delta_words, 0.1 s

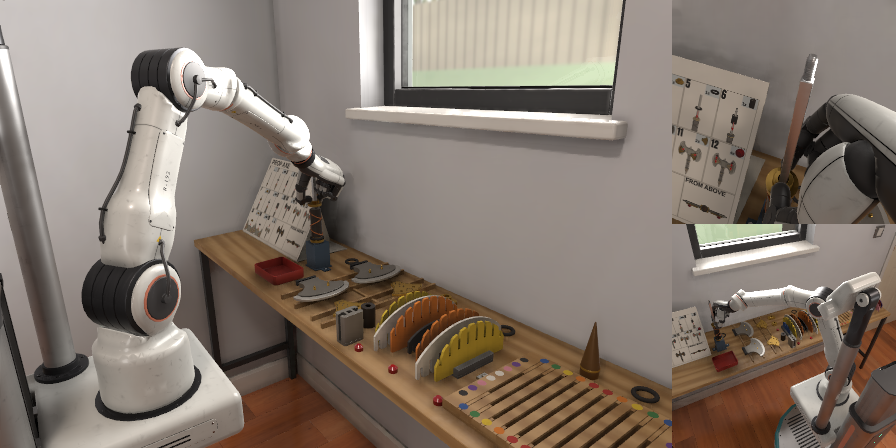R -77 354 1399, -21 90 38, 83 -4 56, 8, tips 25 45 154, 25 86 157, 9 64 89, -14 61 80, -31 59 72. Base. Camera 555, -1 29 96, 100 4 0

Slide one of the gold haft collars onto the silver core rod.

R down 10 tipaway 0 close 8t500505498i500495498m500500500r500500500l501500500 B500500500
